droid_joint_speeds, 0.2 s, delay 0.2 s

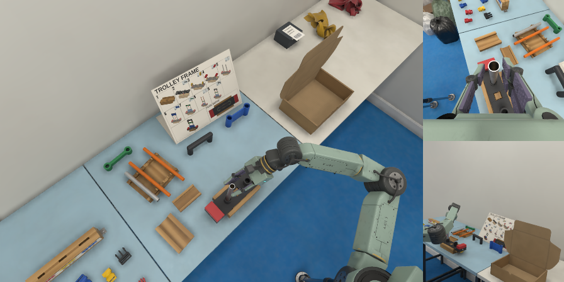R joints 72 97 -73 111 -55 63 -31, 709 41 232, 24 67 -70, 94 -34 0, 35. Torso joints 602. Base. Camera 574 311 1142, 32 -33 -89, -68 -74 3

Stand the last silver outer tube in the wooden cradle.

[0.05, 0.06, 0.12, -0.09, 0.13, 0.18, -0.04, 0.71, 0.000, 0.000, 0.000, 0.00]
